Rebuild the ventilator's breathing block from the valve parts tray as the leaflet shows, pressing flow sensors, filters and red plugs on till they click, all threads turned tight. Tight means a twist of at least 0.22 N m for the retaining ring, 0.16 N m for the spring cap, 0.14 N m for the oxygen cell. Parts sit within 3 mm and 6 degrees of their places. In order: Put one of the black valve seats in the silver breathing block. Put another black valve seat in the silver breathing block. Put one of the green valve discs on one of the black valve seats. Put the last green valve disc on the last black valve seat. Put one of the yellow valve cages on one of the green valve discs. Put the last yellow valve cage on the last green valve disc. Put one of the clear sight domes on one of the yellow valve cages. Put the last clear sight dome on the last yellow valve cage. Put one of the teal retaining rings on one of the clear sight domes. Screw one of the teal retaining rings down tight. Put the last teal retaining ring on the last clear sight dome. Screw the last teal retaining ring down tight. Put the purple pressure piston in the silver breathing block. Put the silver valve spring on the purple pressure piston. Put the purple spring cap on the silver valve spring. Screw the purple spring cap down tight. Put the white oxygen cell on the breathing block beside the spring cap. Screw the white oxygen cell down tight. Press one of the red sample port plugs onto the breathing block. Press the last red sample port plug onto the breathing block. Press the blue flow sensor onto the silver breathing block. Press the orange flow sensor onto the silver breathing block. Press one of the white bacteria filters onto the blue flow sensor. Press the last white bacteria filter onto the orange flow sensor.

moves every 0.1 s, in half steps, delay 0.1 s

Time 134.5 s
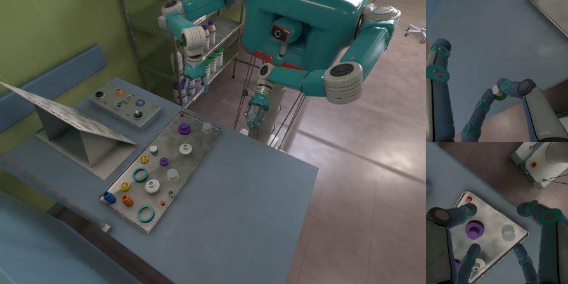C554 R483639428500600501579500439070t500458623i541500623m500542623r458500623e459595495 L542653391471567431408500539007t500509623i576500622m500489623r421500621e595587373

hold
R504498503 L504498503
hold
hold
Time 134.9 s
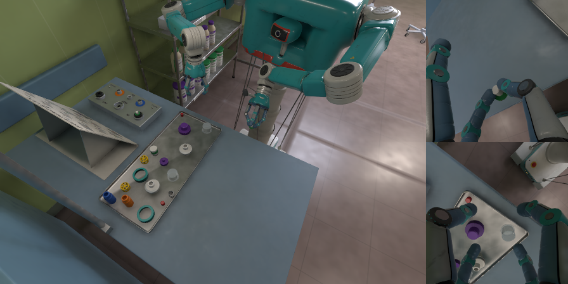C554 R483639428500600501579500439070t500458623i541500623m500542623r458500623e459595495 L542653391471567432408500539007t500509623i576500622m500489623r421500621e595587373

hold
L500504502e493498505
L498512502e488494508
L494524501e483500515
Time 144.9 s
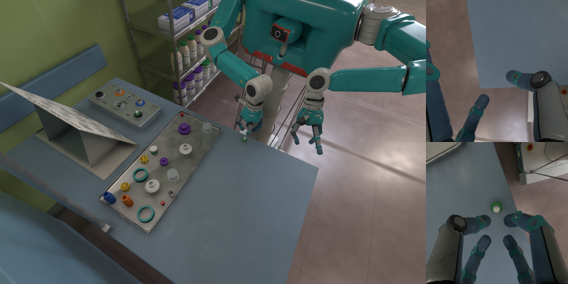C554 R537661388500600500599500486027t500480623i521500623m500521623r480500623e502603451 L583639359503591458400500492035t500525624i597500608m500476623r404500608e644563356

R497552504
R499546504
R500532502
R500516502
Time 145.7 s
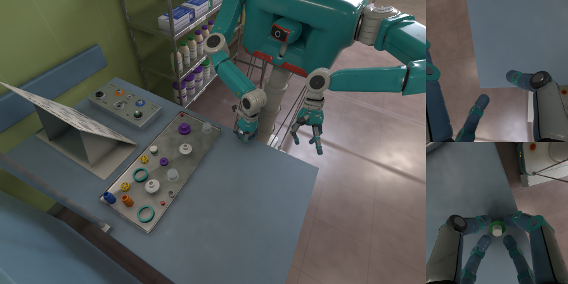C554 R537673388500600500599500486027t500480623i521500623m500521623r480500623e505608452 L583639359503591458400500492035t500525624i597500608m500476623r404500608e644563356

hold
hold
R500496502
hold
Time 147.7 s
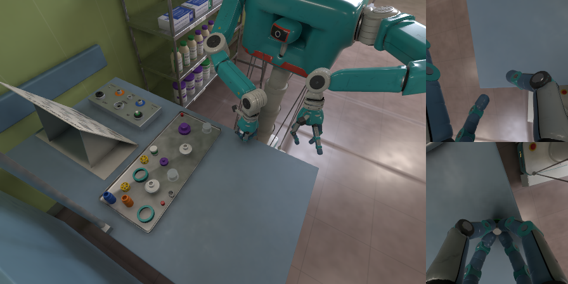C554 R537673388500600500599500486011t500488623i511500624m500512623r488500624e505608452 L583639359503591458400500492035t500525624i597500608m500476623r404500608e644563356

Rt500508497i491500494m500488495r510500494
hold
R502482502m500490495
R502452502
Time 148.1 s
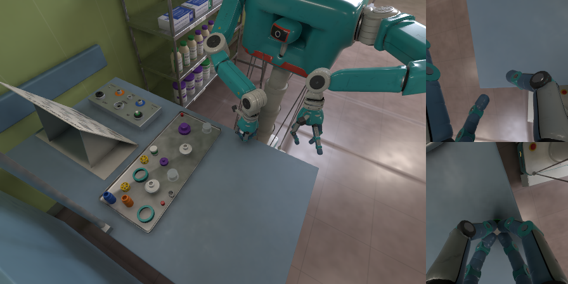C554 R537673388500600500599500486007t500490623i510500623m500511623r489500623e504607452 L583639359503591458400500492035t500525624i597500608m500476623r404500608e644563356

R489428506500506500500
R469418514500514500500
R444424525500524498500t500507496m500489494e434470521
R422442533500532498500t500508496i491500495m500488494r510500495
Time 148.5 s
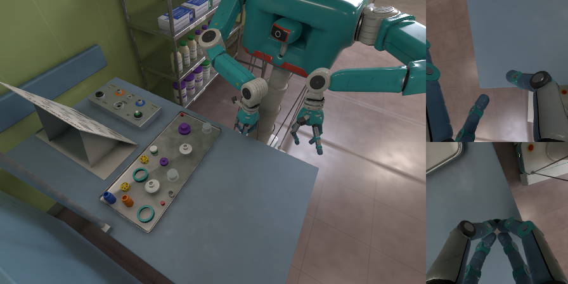C554 R532658390500600500598500479007t500490623i510500623m500511623r489500623e495601454 L583639359503591458400500492035t500525624i597500608m500476623r404500608e644563356

R408456538500536500500t500509495i490500494m500487493r511500494
R406464540502536500500i489500494m500486492r512500494
R404464539502536500500t500509495
R404466539500536500500
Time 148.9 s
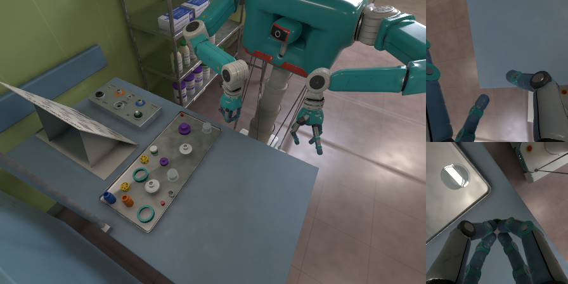C554 R512649398500600500589500454007t500490623i510500623m500510623r490500623e479599464 L583639359503591458400500492035t500525624i597500608m500476623r404500608e644563356

R404470541500536500500
R404472541500536500500
R417486534500530500500
R438504524500522500500
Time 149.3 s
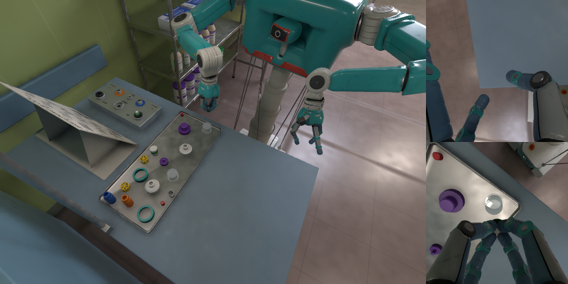C554 R491643406500600499573500432006t500490623i510500623m500510623r490500623e469597476 L583639359503591458400500492035t500525624i597500608m500476623r404500608e644563356

R462510515500514500500
R484504507
hold
Rt500510495i490500495r511500494
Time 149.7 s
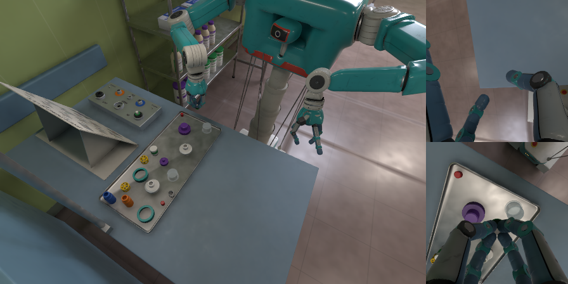C554 R484645409500600499567499426006t500490623i510500623m500510623r490500623e467598479 L583639359503591458400500492035t500525624i597500608m500476623r404500608e644563356

hold
hold
B501500499
Rm501485492 B508500491
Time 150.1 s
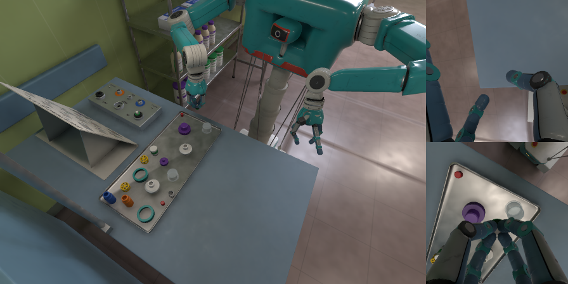C554 R484645409500600500567500426006t500491623i510500623m500510623r490500623e467598479 L583639359503591458400500492035t500525624i597500608m500476623r404500608e644563356

B522500476
R496502499t500503498i494500497m500494497r506500497 B536498458
Rt500504498i493500496m500493496r507500496 L491502496 B547498445
R496500497t500502502i498500502m500498502r502500502 L496500497 B488500514
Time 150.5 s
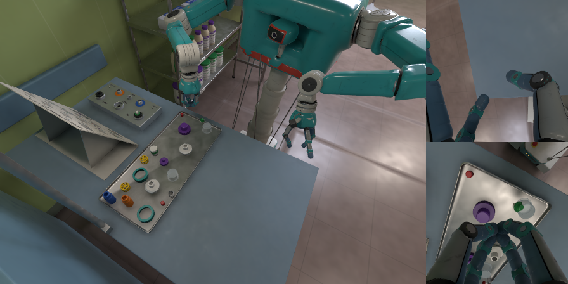C554 R471645409500600499561500421000t500493622i508500622m500506622r493500622e458598481 L566639352500591458400500500035t500525624i597500608m500476623r404500608e621563340

hold
R544472536t500504501i497500501m500497501r503500501 L545478538
Rt500503498i496500498m500496498r503500498
R482512486t500508496i490500495m500490495r510500495 L482508486
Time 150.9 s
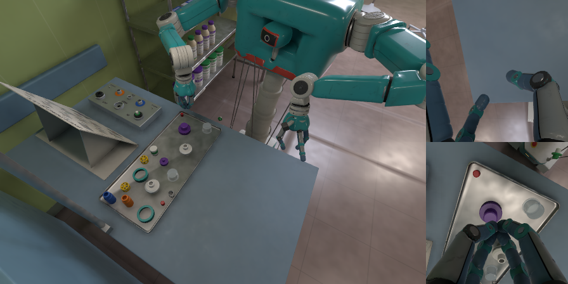C554 R480641416498600497564499423001t500493625i508500625m500507625r492500625e461598483 L576636362500590456400498497035t500525624i596500608m500476623r404500608e634563351

Rt500511494i485500492m500485492r515500492
R468526457t500513493i483500490m500483490r517500490
Rt500512493
hold
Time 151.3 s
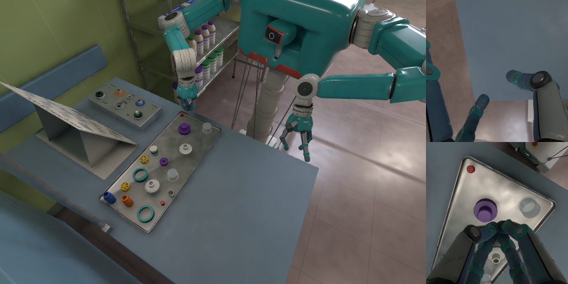C554 R474648403502600502566500425000t500495624i507500624m500506624r493500624e462598479 L571642351504592460400502495035t500525624i596500608m500476623r404500608e636563352

Rt500511493i485500491m500485490r515500491
R512492511 L510494510 B499500502
L484512476
R480516467r514500491 L482516470
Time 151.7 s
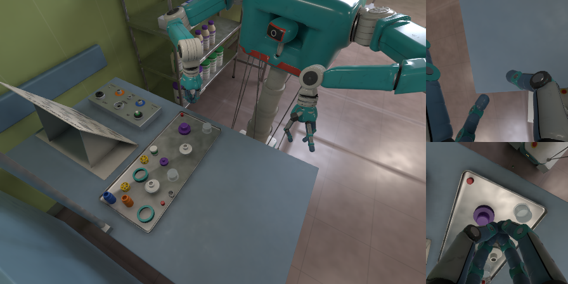C554 R479643411499600498565499424000t500495624i507500624m500506624r493500624e462598479 L576638358501590457400499495035t500525624i596500608m500476623r404500608e635563351

Rt500510493i486500491 L497500495
R511488515m500486491
Rt500509495i488500493m500488493r511500493
R496500497t500504498i495500497m500495497r505500497 L496500497
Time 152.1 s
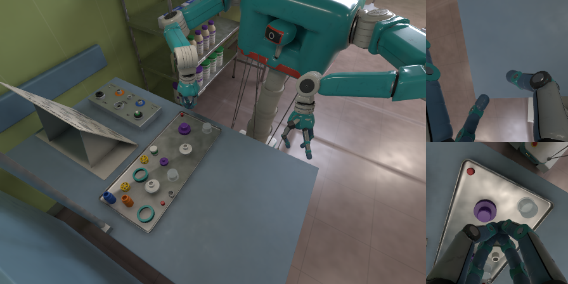C554 R478644409500600499565500424000t500494623i507500623m500506623r493500623e462598479 L575639357502590457400500495035t500525624i596500608m500476623r404500608e635563351

hold
Rt500504497i495500497r505500497
hold
L503494505
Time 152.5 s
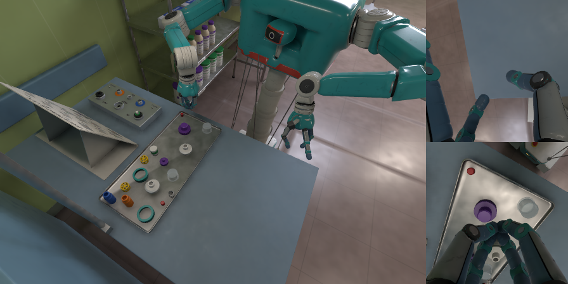C554 R477645408500600500565500424000t500494623i508500624m500506624r492500623e462598478 L575639356502591458400500495035t500525624i596500608m500476623r404500608e635563351

hold
R498500500i495500497
hold
Rt500501499i498500499m500497498r502500499 L501496504
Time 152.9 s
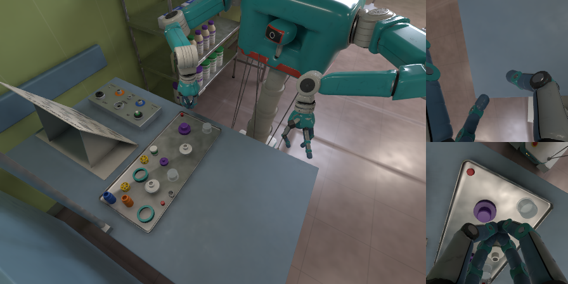C554 R477645408500600500565500424000t500494623i508500623m500506623r492500623e462598478 L574639356502591458400500495035t500525624i596500608m500476623r404500608e635563351

Rt500488503i511500504m500513504r485500505
Rt500461507i549500506m500537507r446500505
Rt500445503i580500490m500558502r422500491
R502496502t500449497i571500484m500556496r431500483
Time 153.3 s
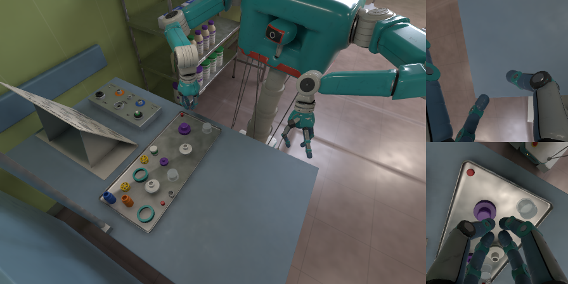C554 R477645408500600500565500424042t500470629i533500631m500526629r463500631e462598478 L574639356502591458400500495035t500525624i596500608m500476623r404500608e635563351

Rt500470495i546500480r455500479
Rt500483495i522500485
hold
hold
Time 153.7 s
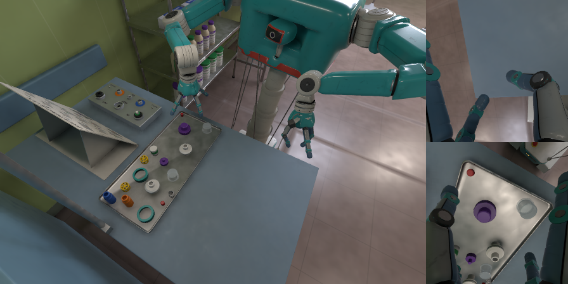C554 R477645408500600500565500424126t500428624i593500612m500572624r407500612e462598478 L574639356502591458400500495035t500525624i596500608m500476623r404500608e635563351

R498502502502514500500t500507499i503500497m500493499r497500497
R495508503502526498500t500513500m500488500r497500497
R505508517500530498500m500489499
R514504540500532500500t500510499m500490499
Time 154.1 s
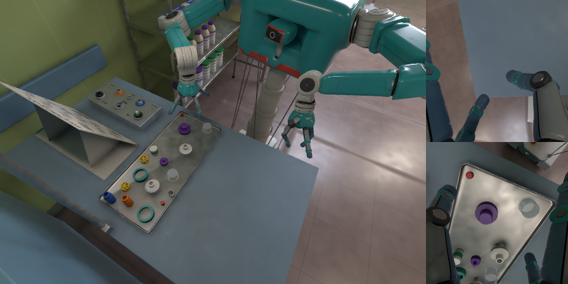C554 R477646408500600501556500417114t500436624i593500611m500564624r407500611e462599479 L574639356502591458400500495035t500525624i596500608m500476623r404500608e635563351

R520504559500532500500t500507499m500490499
R524508572500530498500t500506500m500489500
R527512579500530498500t500505500m500488500
R526516581500530500500t500506500m500487500
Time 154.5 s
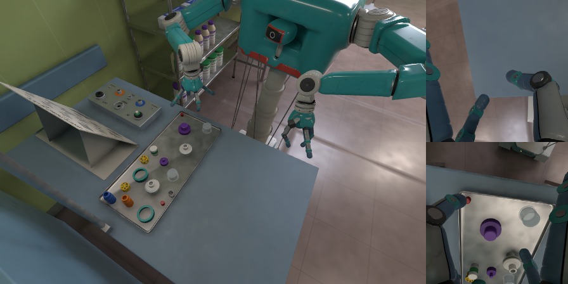C554 R481648421501600500535500406094t500445623i593500611m500552623r407500611e459604491 L574639356502591458400500495035t500525624i596500608m500476623r404500608e635563351

R526518583500530500500t500507500m500488500
R526522583502532498500t500508500m500488500
R522528582502532498500t500508500m500488500
R518532579500530500500t500508500m500488500
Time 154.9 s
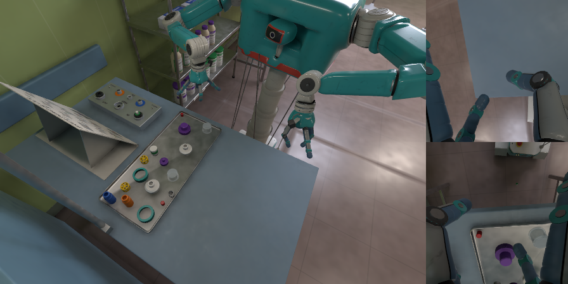C554 R487653439501600500512500401071t500453623i593500611m500538623r407500611e457610506 L574639356502591458400500495035t500525624i596500608m500476623r404500608e635563351

R517534577500530500500t500510500m500488500
R517538575500530498500t500512500m500493500
R513544574500530498500t500512500m500495500
R510548571500530500500t500512500m500496500
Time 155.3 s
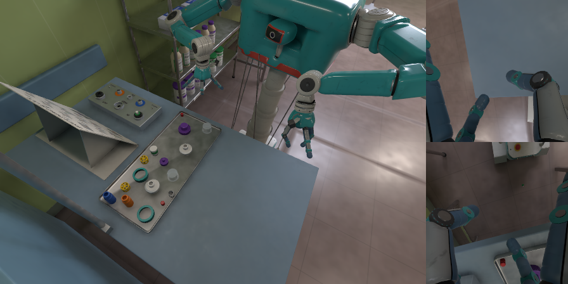C554 R490661456501600500489500401047t500466623i593500611m500526623r407500611e459614522 L574639356502591458400500495035t500525624i596500608m500476623r404500608e635563351

R508554569500530500500t500502499m500496499
R507556565500530500500t500504498i501500499m500489497r499500499
R507556565500532500500t500501500i503500497m500499500r497500497
R507556565500532500500t500505500i502500498m500496499r498500498
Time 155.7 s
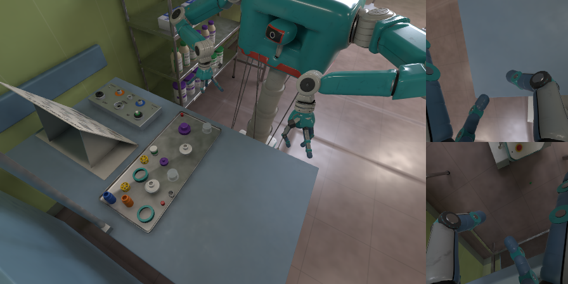C554 R492674470501600500467500406033t500473622i593500612m500519622r407500611e463617539 L574639356502591458400500495035t500525624i596500608m500476623r404500608e635563351

R509556563500530500500t500507499i499500500m500495498r501500500
R511556564500530498500t500501501i504500497m500502501r497500497
R511556564500530500500t500501500i504500497m500499500
R513556564500530500500t500499501i504500497m500506502r496500497
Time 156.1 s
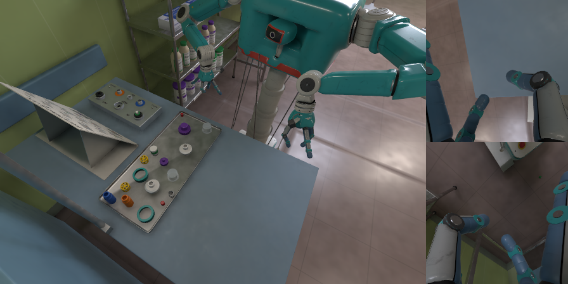C554 R494686484501600500446500416027t500477623i591500613m500518622r409500613e470618552 L574639356502591458400500495035t500525624i596500608m500476623r404500608e635563351

R515556564500532500500i503500497
R515556564500532500500i502500498r497500497
R515556564500530500500i502500498r497500497
R518554563500530500500i502500498r497500497
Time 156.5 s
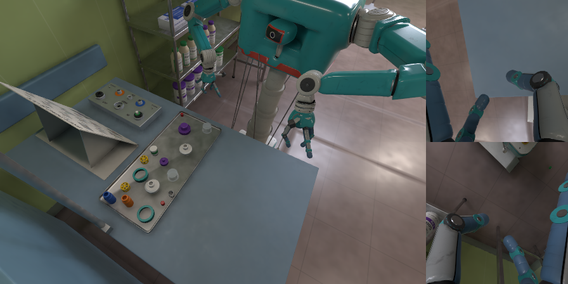C554 R497699498501600500428500431032t500477623i594500611m500522623r407500611e479619564 L574639356502591458400500495035t500525624i596500608m500476623r404500608e635563351

R518554563500530500500i503500497
R518554563500530500500r497500497e537500536
R520552561500532500500i502500498r497500497
R519548557500530500500 L500498500
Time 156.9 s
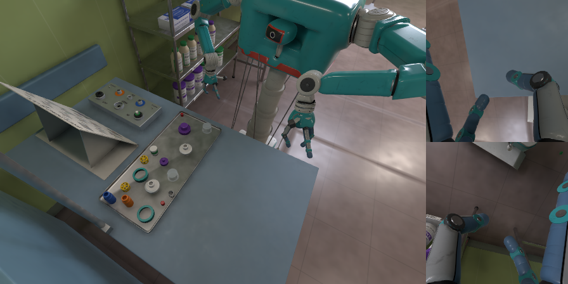C554 R501711512500600500414500449032t500477623i593500611m500523623r407500611e487619572 L574639356502591458400500495035t500525624i596500608m500476623r404500608e635563351

R516542550500530500500
R512532539500530500500i502500498
R507520526500532500500
R505512515500530500500i502500498
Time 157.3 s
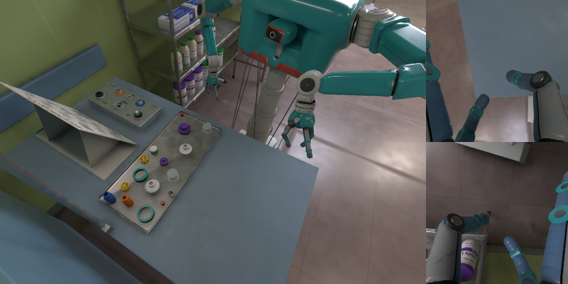C554 R504720522500600500405500470032t500477623i592500612m500523623r407500612e495620577 L574639356502591458400500495035t500525624i596500608m500476623r404500608e635563351

R503504507500518500500i504500496
hold
hold
hold
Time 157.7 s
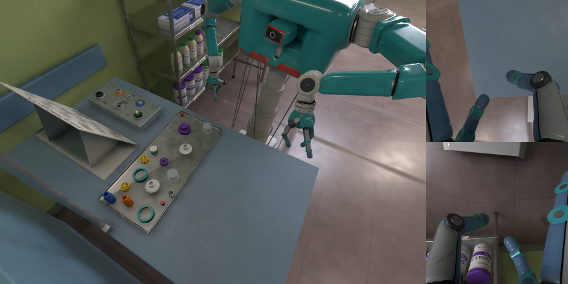C554 R505721523500600500402500481032t500477623i592500612m500523623r407500612e498621578 L574639356502591458400500495035t500525624i596500608m500476623r404500608e635564351

hold
hold
R500498498
hold
